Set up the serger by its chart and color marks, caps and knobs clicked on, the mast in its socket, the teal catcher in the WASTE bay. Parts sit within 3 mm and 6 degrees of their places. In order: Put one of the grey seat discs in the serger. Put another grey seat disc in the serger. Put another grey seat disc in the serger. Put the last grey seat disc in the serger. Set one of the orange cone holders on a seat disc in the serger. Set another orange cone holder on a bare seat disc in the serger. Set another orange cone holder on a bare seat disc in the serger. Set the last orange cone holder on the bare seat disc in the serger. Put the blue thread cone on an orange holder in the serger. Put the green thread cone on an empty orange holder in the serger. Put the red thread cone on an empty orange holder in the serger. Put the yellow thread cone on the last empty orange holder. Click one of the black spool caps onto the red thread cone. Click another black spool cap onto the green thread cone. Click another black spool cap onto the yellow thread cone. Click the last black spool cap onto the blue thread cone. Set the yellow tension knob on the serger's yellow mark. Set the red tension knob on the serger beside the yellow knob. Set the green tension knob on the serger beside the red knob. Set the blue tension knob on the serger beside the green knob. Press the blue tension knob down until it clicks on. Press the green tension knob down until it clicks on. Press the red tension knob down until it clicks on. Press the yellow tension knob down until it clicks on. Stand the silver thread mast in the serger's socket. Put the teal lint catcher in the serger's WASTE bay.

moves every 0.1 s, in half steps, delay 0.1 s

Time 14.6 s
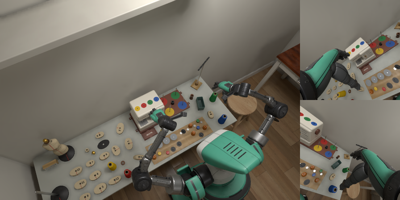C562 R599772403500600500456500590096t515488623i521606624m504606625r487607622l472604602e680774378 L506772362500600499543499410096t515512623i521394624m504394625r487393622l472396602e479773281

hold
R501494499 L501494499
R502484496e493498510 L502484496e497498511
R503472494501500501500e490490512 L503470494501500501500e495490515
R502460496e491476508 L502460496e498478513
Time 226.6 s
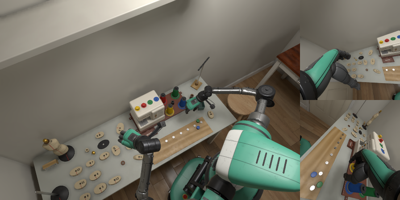C562 R565831402500600500408500460025t515519624i515575625m506544574r490540566l479539560e665761396 L475724316500600499579499438096t515512623i521394624m504394625r487393622l472396602e487737244

R574580494500480500500
R558576495500486500500
R535562497
R516542499
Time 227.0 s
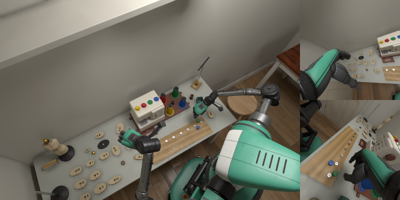C562 R580848400500600500415500448025t515519624i515575625m506544574r490540566l479539560e667757394 L475725316500600499579499438096t515512623i521394624m504394625r487393622l472396602e487737244

R506518500
hold
R500498500
hold
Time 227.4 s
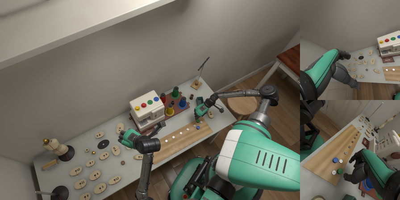C562 R582853400500600500415500447025t515519624i515575625m506544574r490540566l479539560e667759394 L475725316500600499579499438096t515512623i521394624m504394625r487393622l472396602e487737244

R500510500
R500532500
R500554500
R501568501
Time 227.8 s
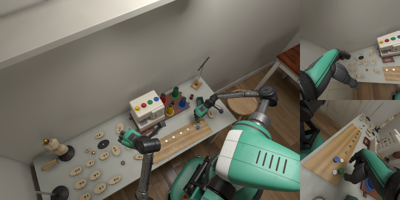C562 R582858400500600500415500447025t515519624i515575625m506544574r490540566l479539560e666761394 L475724316500600499579499438096t515512623i521394624m504394625r487393622l472396602e487737244

R501566501
R500554500
R500534500
R500514500
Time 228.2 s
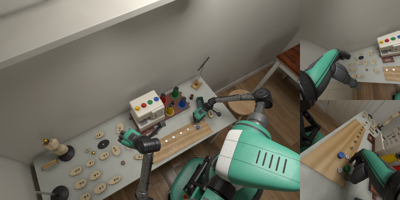C562 R582870401500600499415500447025t515519624i515575625m506544574r490540566l479539560e664771395 L475725316500600499579499438096t515512623i521394624m504394625r487393622l472396602e487737244

hold
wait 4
R501498501
hold
hold
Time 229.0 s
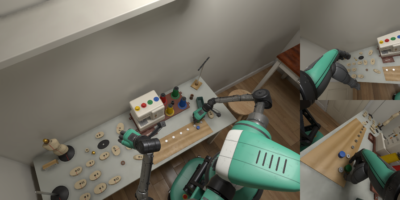C562 R582872401500600500415500447025t515519624i515575625m506544574r490540566l479539560e663772395 L475725316500600499579499438096t515512623i521394624m504394625r487393622l472396602e487737244

R500500500
hold
Rt500505500i500495500
Rt500510500i500489500
Rt499511500i500489500
Rt500510500i501488500
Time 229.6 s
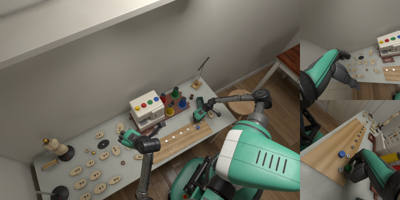C562 R582872401500600500415500447015t515526624i515568625m506544574r490540566l479539560e663772395 L475725316500600499579499438096t515512623i521394624m504394625r487393622l472396602e487737244

Rt500503500i500499500
Rt501503499i501495498l500500499
Rt501509497i501490496m500500497r500500497l500500497
Rt501512496i502486495l501500497
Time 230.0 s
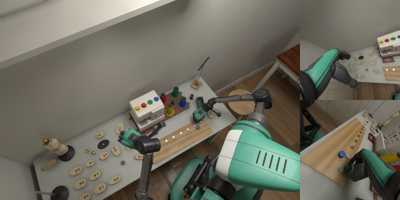C562 R582872401500600500415500447012t515528625i515565626m506544574r490540566l479539560e663772395 L475725316500600499579499438096t515512623i521394624m504394625r487393622l472396602e487737244

R497488500t501513496i502488496m500500497r500500497
R494464500t501514496i502487497m500500497r500500497l501501497
R480440502500502500500m500500497
R459424503500506500500m500500497r500500497l500500498
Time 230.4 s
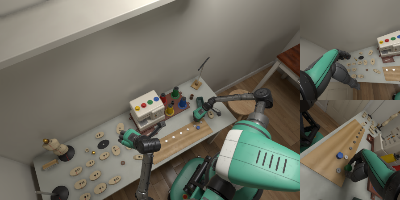C562 R581867401500600500415500447011t515528624i515564625m507544570r490540561l479539555e664770395 L475725316500600499579499438096t515512623i521394624m504394625r487393622l472396602e487737244

R439418503500510500500i502487496m500500497r500500497l500500498
R428418505500514500500
R422422505500516500500m500500497r500501498l500501498
R419424505500516500500
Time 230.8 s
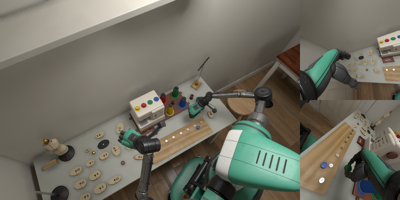C562 R568849402500600500411500454011t515528624i515563625m507544566r491540558l479540553e663768396 L475725316500600499579499438096t515512623i521394624m504394625r487393622l472396602e487737244

R418426503499518501500m500500497r499501498e464524515
R418426503499520501500
R419424505500520500500m500501498r499501499l500501499
R422422505501520501500
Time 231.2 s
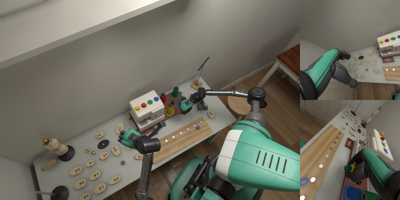C562 R550833403500600499406500467011t515528624i515563625m507544563r490541557l479541552e656773399 L475725316500600499579499438096t515512623i521394624m504394625r487393622l472396602e487737244

R422422505501520501500
R419424508500520500500r500502499
R418428512500520500500
R413434516501520501500
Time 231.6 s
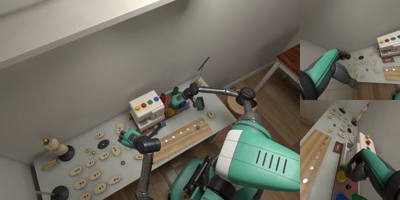C562 R535819404500600499402500479011t515528624i515563625m507545562r490542556l478541551e642778402 L475724316500600499579499438096t515512623i521394624m504394625r487393622l472396602e487737244

R409444520501520501500
R406454523501518501500
R400466526501516501500e397486496
R397478528501514501500
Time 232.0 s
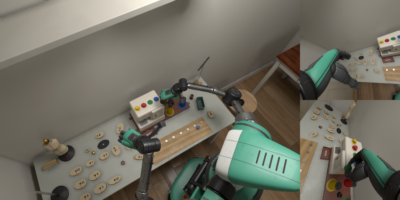C562 R513805408500600499400500495011t515528624i515563625m507545562r490543556l478541551e621780403 L475725316500600499579499438096t515512623i521394624m504394625r487393622l472396602e487737244

R402492530501512501500
R409510529501510501500
R427526522501508501500
R456536514
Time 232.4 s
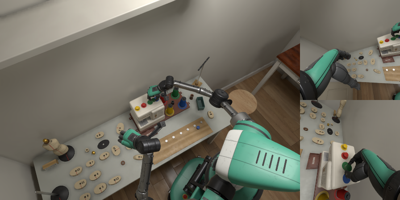C562 R492804414500600499400500503011t515528624i515563625m507545562r490543556l478541551e599776399 L475725316500600499579499438096t515512623i521394624m504394625r487393622l472396602e487737244

R479534509
hold
hold
hold
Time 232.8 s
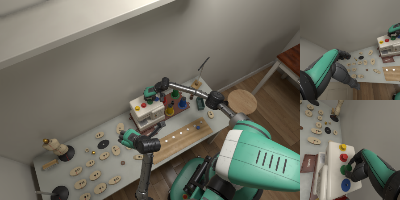C562 R488809415500600499400500504011t515528624i515563625m507545562r490543556l478541551e592777396 L475725316500600499579499438096t515512623i521394624m504394625r487393622l472396602e487737244

hold
hold
R501508501499500499500
R501516501497500497500
R501518501
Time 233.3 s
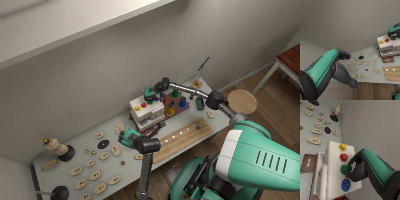C562 R488810416499600499400499504011t515528624i515563625m507545562r490543556l478541551e592777396 L475725316500600499579499438096t515512623i521394624m504394625r487393622l472396602e488737243

R500516500
R500514500
R500512500
R500508500
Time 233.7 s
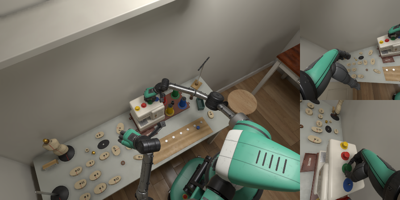C562 R488814416501600498400501504011t515528624i515563625m507545562r490543556l478541551e592778395 L475725316500600499579499438096t515512623i521394624m504394625r487393622l472396602e487737244

hold
R500506500
hold
R499500501
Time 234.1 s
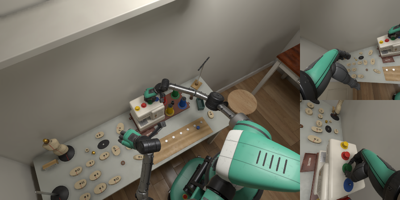C562 R488814416500600498400500504011t515528624i515563625m507545562r490543556l478541551e592778395 L475724316500600499579499438096t515512623i521394624m504394625r487393622l472396602e488737243

hold
hold
R500502500
R500500500
hold
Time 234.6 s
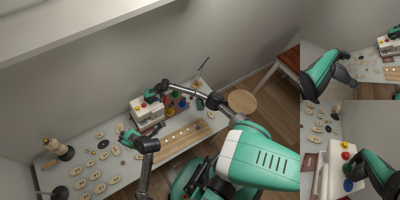C562 R488814416501600498400501504011t515528624i515563625m507545562r490543556l478541551e592778395 L475724316500600499579499438096t515512623i521394624m504394625r487393622l472396602e488737243

Rt502514496
hold
Rt502513497i502488496
Rt501506499i501494499
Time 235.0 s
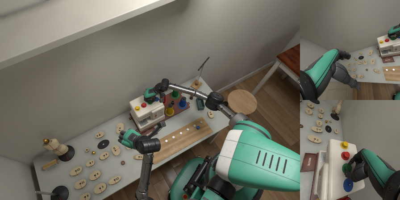C562 R488814416501600498400501504011t516528624i515563625m507545562r490543556l478541551e592778395 L475724316500600499579499438096t515512623i521394624m504394625r487393622l472396602e487737244

Rt499500500i500501500
Rt499499500
Rt499498500i500501500
Rt500498500i500502500
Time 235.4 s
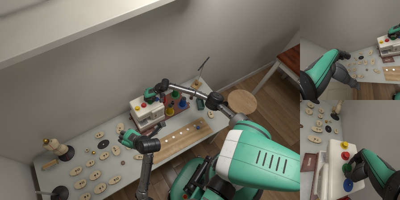C562 R488814416501600498400501504014t516526624i515565625m507545562r490543556l478541551e592778395 L475724316500600499579499438096t515512623i521394624m504394625r487393622l472396602e487737244

Rt500497500i500503500
Rt500493500i500508500m500499505r500499502l501498502
Rt500495500m500499506r500498506l500498505
Ri500505500m500500506r500498504l501498505
Rt500499500m499500506r500497504l500499503
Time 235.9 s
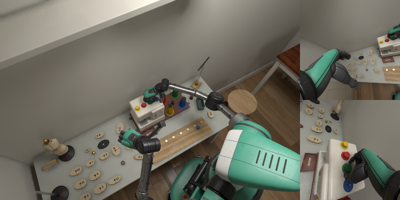C562 R488814416501600498400501504023t515521624i515572626m507544566r490542558l479540553e592778395 L475725316500600499579499438096t515512623i521394624m504394625r487393622l472396602e487737244

Rm499500505r500498504l500500502
Rm500499504l500500502
R501488499m500500502
R504472499r500500502l501500502
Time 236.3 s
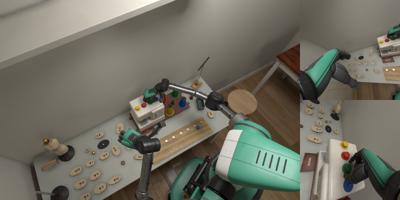C562 R488814416501600498400501504024t515520624i515574626m506544573r490539564l478539557e592778395 L475725316500600499579499438096t515512623i521394624m504394625r487393622l472396602e487737244

R520460495500498500500m500500501r500501502
R544458486500494500500
R570470478499492499500l500500501
R589486471499488499500
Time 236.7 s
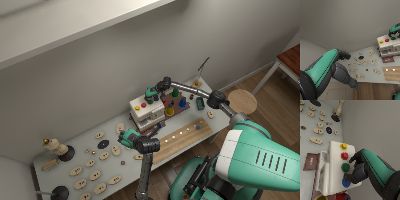C562 R492807414501600499400501502024t515520624i515574626m506543574r490540566l479539559e596777398 L474725316500600499579499438096t515512623i521394624m504394625r487393622l472396602e487737244

R597504469500486500500
R599516467500484500500
R596526467499482499500
R594532469499480499500e599498506
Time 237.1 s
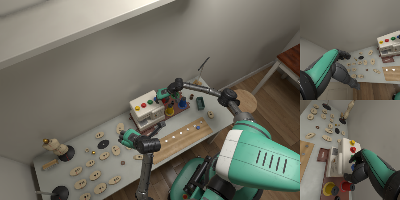C562 R512807408500600500400500493024t515520624i515574626m506543574r490540566l478539560e617781402 L475725316500600499579499438096t515512623i521394624m504394625r487393622l472396602e487737244

R594536469499478499500
R594542469499478499500
R591544471497480500500
R590548470497480500500
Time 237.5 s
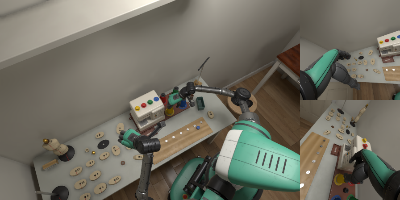C562 R532814402500600500402500478024t515520624i515574626m506543574r490540566l479539560e638780402 L475725316500600499579499438096t515512623i521394624m504394625r487393622l472396602e487738244

R589550471499478499500
R586552471499478499500
R584554473500480500500
R584556473500482500500
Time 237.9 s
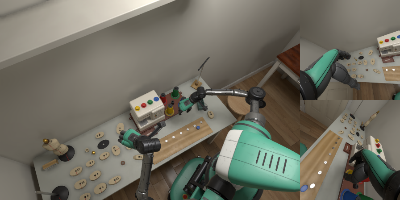C562 R551825396500600500407500463024t515520624i515574626m506543574r490540566l479539560e656772399 L475724316500600499579499438096t515512623i521394624m504394625r487393622l472396602e487737244

R583558474499482499500
R581562475499484499500
R574564477500486500500
R570568478500488500500
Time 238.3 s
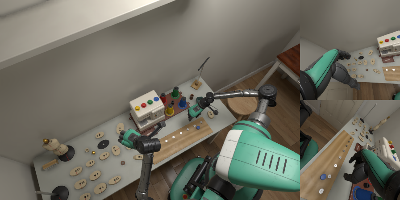C562 R567836391500600500412500453024t515520624i515574626m506543574r490540566l479539560e666759395 L475724316500600499579499438096t515512623i521394624m504394625r487393622l472396602e487738244

R553564483
R531554490
R514534495500498500500
R504514499
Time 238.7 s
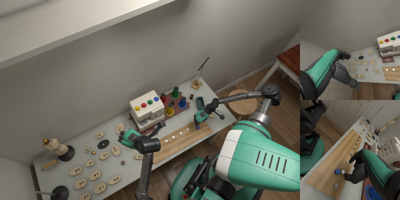C562 R580850387500600500415500447024t515520624i515574626m506543574r490540566l479539560e668756393 L475724316500600499579499438096t515512623i521394624m504394625r487393622l472396602e487738244

hold
R500498500
hold
R500512500
R500534500
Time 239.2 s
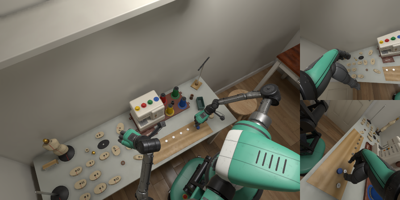C562 R581853387500600500415500447024t515520624i515574626m506543574r490540566l479539560e668757393 L475724316500600499579499438096t515512623i521394624m504394625r487393622l472396602e487737244

R501556499
R501570499
R501566499
R501552499500500500500
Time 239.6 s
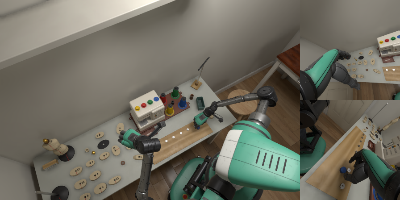C562 R581864387500600500415500447024t515520624i515574626m506543574r490540566l479539560e666765394 L475725316500600499579499438096t515512623i521394624m504394625r487393622l472396602e487738244

R500532500
hold
R500502500
hold
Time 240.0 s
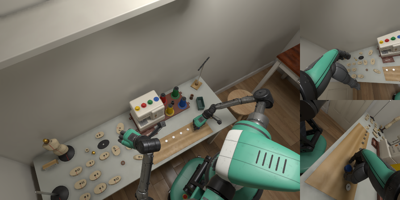C562 R581872386500600500415500447024t515520624i515574625m506543574r490540566l479539560e664771394 L475724316500600499579499438096t515512623i521394624m504394625r487393622l472396602e487737244

Ri500499500
Rt500506500i500494500
Rt500511500i500488500
Rt500511500i500487500
Rt500511500
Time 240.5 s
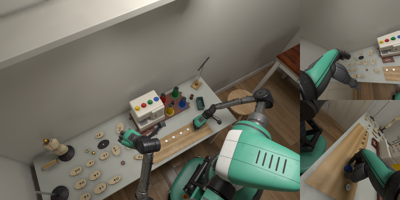C562 R581872386500600500415500447014t515527624i515567626m506543574r490540566l479539560e664771394 L475725316500600499579499438096t515512623i521394624m504394625r487393622l472396602e487737244

Rt500500499i500496499
Rt500505498i501491497m500500499r500500499l500500499
Rt501510496i502486495m500500497r500500497l501500497
Rt501515496i502486495
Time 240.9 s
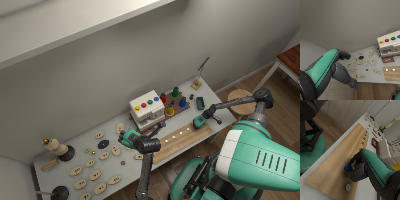C562 R581872386500600500415500447011t515527624i515564626m506543574r490540566l478539559e664771394 L475725316500600499579499438096t515512623i521394624m504394625r487393622l472396602e487738244

R499484501m500500497r500500497l501501497
R496462501t501515496i502487496m500500497r500500497l501501497
R480440508500506500500m500500497r500500497
R458424517500516500500m500500497r500500497l500500498
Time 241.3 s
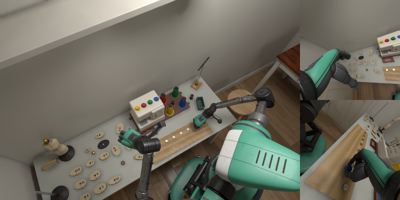C562 R580867387500600500415500447011t515528624i515563625m506544570r490540561l479540555e665768395 L475724316500600499579499438096t515512623i521394624m504394625r487393622l472396602e487737244

R443418524500524500500
R431420529500528500500m500500497r500501497l500500498
R428426532500532500500
R426428532500534500500m500500497l500501498
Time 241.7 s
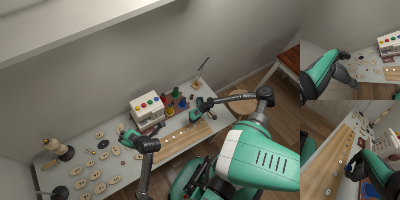C562 R569852391500600500408500461011t515528624i515563625m507544567r490540559l479540553e665765395 L475724316500600499579499438096t515512623i521394624m504394625r487393622l472396602e487737244

R428430532501536501500r500501498
R431432532501538501500
R434432529500538503500m500501498r499501499l500501499e466522513
R437432529499538501500
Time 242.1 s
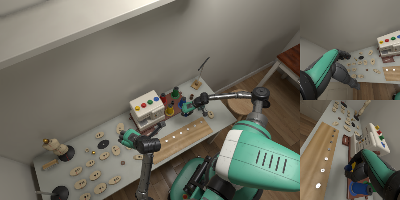C562 R554836398500600500401500486011t515528624i515563625m507544564r490541556l478541551e660770397 L475725316500600499579499438096t515512623i521394624m504394625r487393622l472396602e487737244

R437432529500538500500
R438434528501538501500
R437434529501538501500
R433434531500538500500
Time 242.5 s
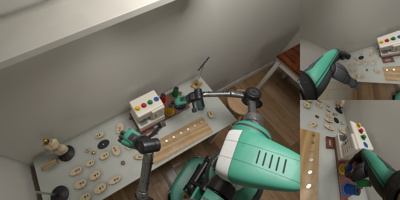C562 R539820405499600500401499517011t515528624i515563625m507545562r490542556l478542551e650776400 L475725316500600499579499438096t515512623i521394624m504394625r487393622l472396602e487737244

R425438535500538500500
R417444537501536501500
R410456539503534500500
R407468538503532500500e390496497
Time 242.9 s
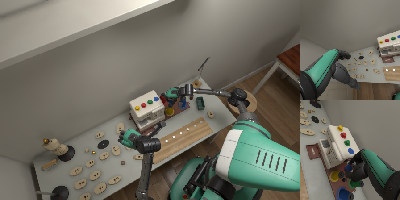C562 R524809412499600499409500540011t515528624i515563625m507545562r490542556l478542551e630781403 L475724316500600499579499438096t515512623i521394624m504394625r487393622l472396602e487737244

R408486537501526501500e398490491
R416502536501520501500
R437520527503512500500
R461532517
